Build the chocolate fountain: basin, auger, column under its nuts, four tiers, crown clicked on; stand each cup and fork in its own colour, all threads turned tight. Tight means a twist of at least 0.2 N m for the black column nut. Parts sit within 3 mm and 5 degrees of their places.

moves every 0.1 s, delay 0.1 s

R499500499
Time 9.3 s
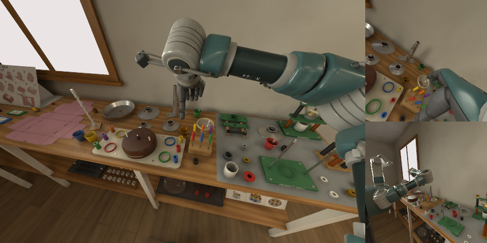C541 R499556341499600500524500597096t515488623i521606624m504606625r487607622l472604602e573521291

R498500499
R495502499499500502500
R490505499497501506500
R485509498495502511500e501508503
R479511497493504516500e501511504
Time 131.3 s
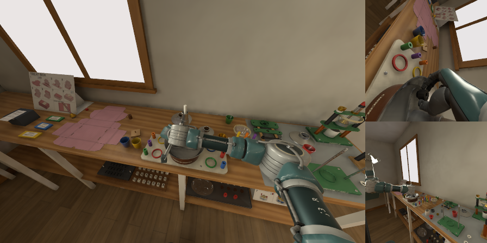C541 R484622357529586541418500557024t515527625i524565625m506567625r490540566l479539559e568574296

Rm500495500
R499500500t500509498i500498500m500497499
Rt502523493i499491498m500492496r500501498l500500498
Rt503533487i498486496m499488493r500500497
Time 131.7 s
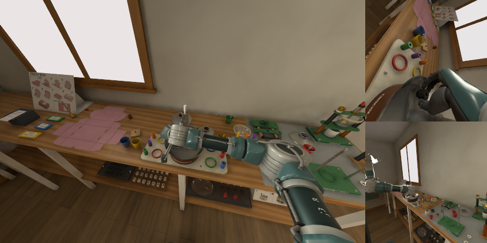C541 R484622358529586541418500557021t515528625i524566625m506563626r490540566l479539559e568574296

Rt503533486m499486493r500500497l501500497
Rt504535484i498485494m499484492r500500497
R498499499500501500500t505538482i498482494m499483492r500500497l501501498
R497499500500508500500t505539480i498482493m499482491r500500497l500500498
R496499500500515500500r500500497l500500498
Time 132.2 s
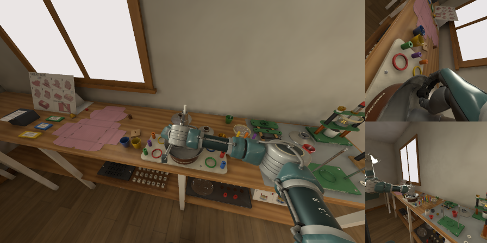C541 R485622357529586541418501558018t515531624i524565625m506563625r490540561l479539556e568574296

R496499501500520500500l500500498
R495499500500521500500r500501497l500501498e477502507
R495499500501521500500
R496498501501521500500
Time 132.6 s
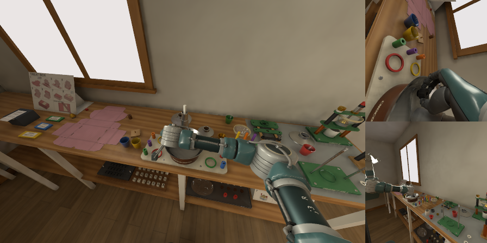C541 R484622357538587532435501576016t512531624i524564624m504561624r490540558l479540553e561576298

R496498501500521500500t511540480i497484495m501484492r499501499l500501499
R496498501500521499500
R496498501500521499500
R496498501500521499500r500502499l500501499
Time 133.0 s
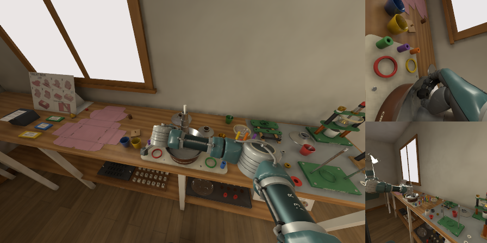C541 R484622357546587520459500591016t510531624i524563624m505561624r490541557l478541552e552578300

R496498501500521500500
R496498501500520500500t513540479
R496498500500514499500
hold
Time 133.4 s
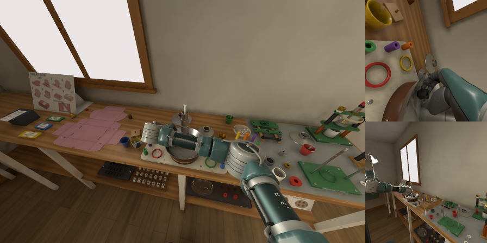C541 R484622357549587507486500599016t509531624i524563624m505561624r490543556l478542551e543579301

Rt515541479m500484493
hold
Rt513532486i497488496m500488495
Rt504511497i499496499m500496498
R496498500t500499500i500501500m500500499
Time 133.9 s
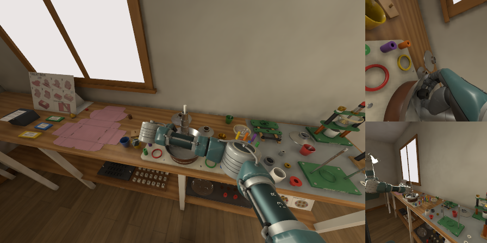C541 R484622357550586505490500600017t509531624i524563624m505562624r490543556l478542551e541580301

Rt500499500m500501500
Rt501500500i500502500m500502500
Rt501500499i500503500m500502500
Rt502496499i500506500m500505500r500499501l500499501
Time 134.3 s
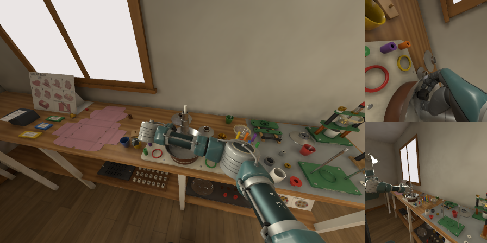C541 R484622358550586504491500600022t508527624i524564624m505564624r490543556l478542551e540579301

Rt505495500i500506501m501507501r500499502
Rt506496500i499503501r500498506l500499504
Rt504500500i499500501m501501500r500499504l501497505
R500500499500499500500m500499500r500499507l501498506
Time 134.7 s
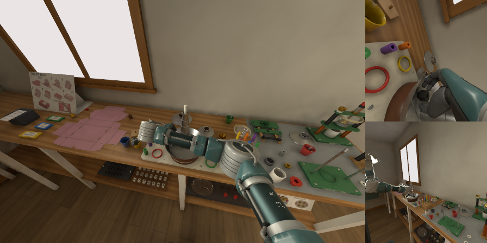C541 R484622358551586504491500600033t513522624i524570625m506571625r490541560l478541553e540579301

R500500498500493500500t501502500e510498500
R501499497501487500500r500499503
R502499497501484500500r500500502l500500502
R501499498500483500500
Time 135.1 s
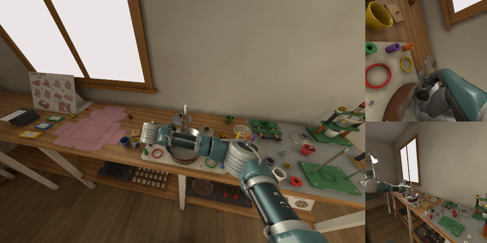C541 R484622357550586511479500598030t515524624i524569625m506570625r490540565l478539558e543579301

R501500498499483500500r500500501
R501500497500482500500e522496498
R501500497500482500500
R501499498500483500500
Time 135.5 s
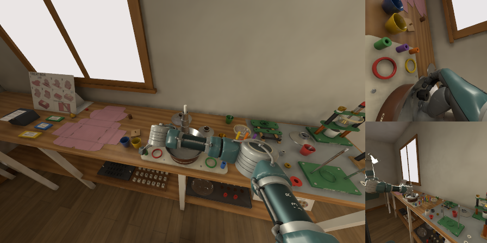C541 R484622357546586523455500589030t515524624i524569625m506570625r490540566l478539560e552578300

R500499498500483501500
R501500498500483501500
R501500498500483500500
R501499499500485500500
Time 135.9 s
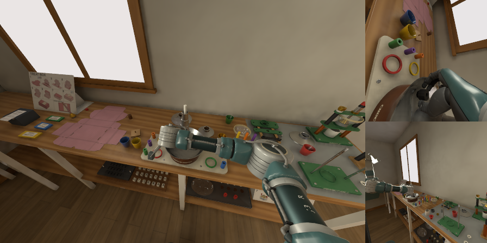C541 R484622357538586533435500576030t515524624i524569625m506570625r490540566l478539560e560577299

R500499499500490500500
hold
hold
hold
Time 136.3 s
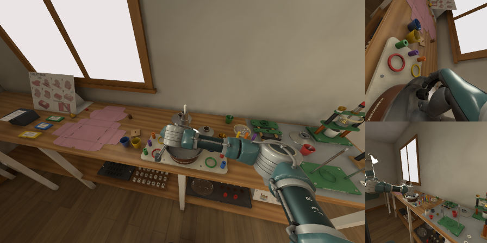C541 R484622357534586537426500568030t515524624i524569625m506570625r490540566l478539560e565576297

hold
hold
R499501499
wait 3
Rt500504500i500496500m501496500
hold
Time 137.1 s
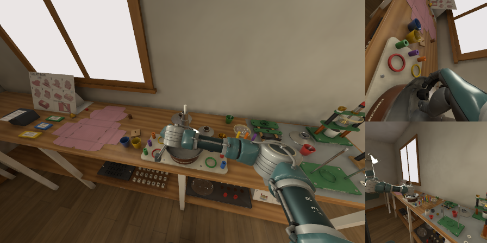C541 R484622357534586537426500568030t515524624i524569625m506570625r490540566l478539560e565576297

Ri500496500m500496500
Rt500498500i500496500m500495500
Ri500496500
Rt501500500i500501500m500501500
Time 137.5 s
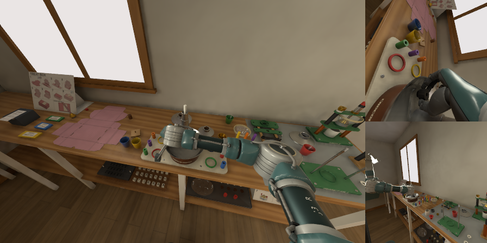C541 R484622357534586537426500568024t515526624i524565625m506564625r490540566l478539560e565576297

Rt502516496i499494498m499494497r500500498l501500499
Rt503531489i498486495m499487494r500500497l501500497
Rt505539482i497480492m499481491r500500497
Rt504537483r500500497l501500497
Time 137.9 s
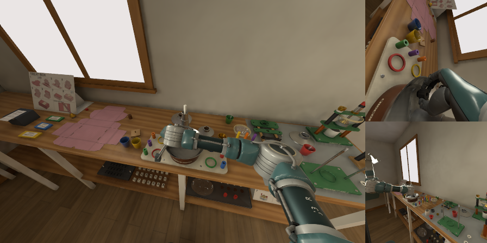C541 R484622357534586537426500568019t516529623i524564625m506563625r490540564l479539558e565576297

Rt504537483i497479492m499482491r500500497l501501497
Rr500500497
R499499500500504500500r500500497l500500498
R498499500500512500500r500500497l500500498e487500504
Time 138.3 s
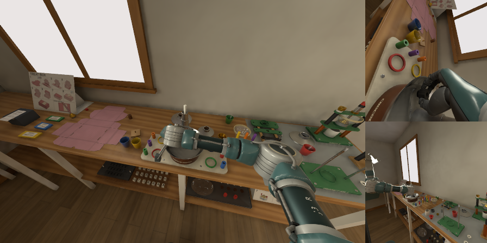C541 R484622357534587536427500568018t516530623i524563625m504562624r490540561l479540555e565576297

R498500500500518500500t503534485i497481493m501485493l500500498
R497500501500521499500t502527490i497485495m502488495r500501497l500501498
R498499501500521499500t504531488i497485495m502487494
R498499501501521499500t507535485i496484494m501485493l500501499
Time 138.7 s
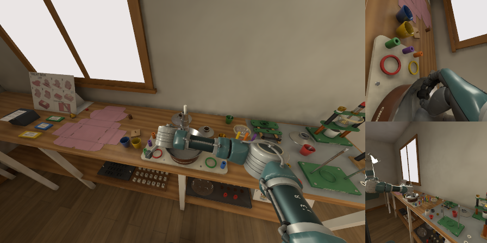C541 R484622357542587527446501584018t512529624i525562625m506562624r490541557l479540552e558577299

R498499500501521500500t509539481i496483493m499483492r499501499l500501499
R499499500500521500500r499502499e475501504
R499499501499521499500t512539481
R500499501500521499500t514539481l500501500
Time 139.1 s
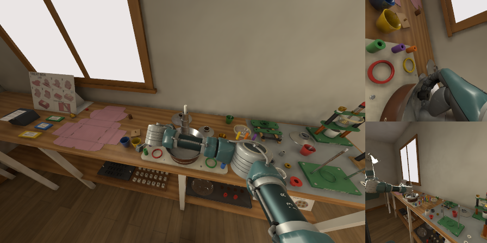C541 R484622357547587514472500596017t508529623i524560624m506562624r490542556l478541551e549579300

R500499500500517499500
Rt516540481
hold
R501498498500502499500t517540480
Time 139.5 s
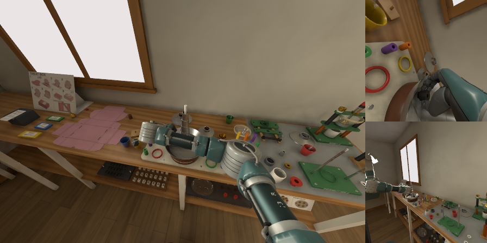C541 R484622357550587506489500599017t507529624i524559624m506562624r490543556l478542551e541579301

hold
Rt518540479m499482491
R500499498t510522493i498492497m499491496
Rt499500500i500499500m500499500
Rt499499500i500500499m500501500
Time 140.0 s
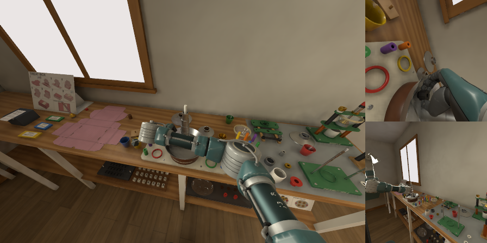C541 R484622357550586506490499600018t508529624i524561624m507562624r490543556l478542551e541579301

Rt500498500i500500499m500501500
Rt500498500i500501500m500501500
Rt500497500i500501500m500502500
Rt503492500i500509501m500508500r500500503l501498502
